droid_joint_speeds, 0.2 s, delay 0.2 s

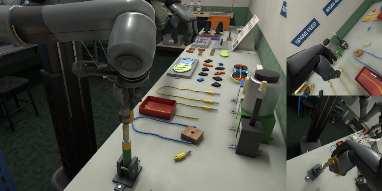R joints 54 47 -42 72 104 -105 -99, 567 -225 212, -1 -1 -100, -69 73 1, 26, tips 16 26 123, 25 68 125, 6 69 124, -14 43 56. L joints 15 52 -23 144 30 -97 55, 470 185 305, 0 0 -100, -100 0 0, 34, tips 17 -22 123, 26 -72 124, 6 -72 124, -13 -40 67. Torso joints 809. Base. Camera 881 -530 487, -57 68 -46, 76 65 0

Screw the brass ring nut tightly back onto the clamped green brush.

[-0.04, 0.00, -0.01, 0.03, -0.04, 0.06, -0.03, 0.88, 0.000, 0.000, 0.000, 0.000, 0.000, 0.000, 0.000, 0.000, 0.000, 0.000, 0.000, 0.000, 0.01, 0.00, 0.00, -0.02, 0.00, 0.01, -0.01, 0.64, 0.000, 0.000, 0.000, 0.000, 0.000, 0.000, 0.000, 0.000, 0.000, 0.000, 0.000, 0.000, 0.000, 0.000, 0.000, 0.00]
